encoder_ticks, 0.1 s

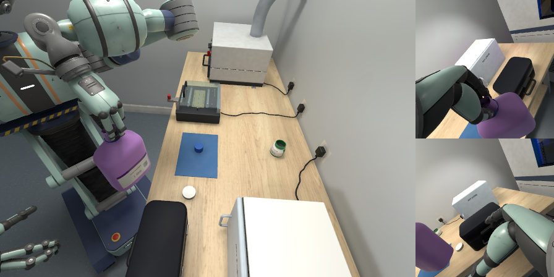R joints 59 73 -72 128 -88 18 -122, 455 -122 209, -14 89 -43, 99 14 -3, 96, tips 15 -12 123, 21 106 124, 4 106 125, -13 107 122. L joints 120 36 -86 129 87 -103 105, 417 106 350, 0 1 -100, -96 -26 0, 14, tips 15 -30 124, 24 -59 126, 6 -60 125, -10 -43 56. Torso joints 324. Camera 804 54 697, -47 48 -74, 67 74 5
2721,2882,1232,3499,1042,2252,665,96,15,-12,123,21,106,124,4,106,125,-13,107,122,3418,2460,1073,3518,3036,875,3241,14,15,-30,124,24,-59,126,6,-60,125,-10,-43,56,324

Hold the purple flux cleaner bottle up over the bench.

2567,2845,1309,3457,1310,2186,358,96,15,-12,123,21,106,124,4,106,125,-13,107,122,3401,2390,1062,3503,3021,889,3283,0,18,-55,116,21,-46,121,5,-48,120,-10,-43,56,325
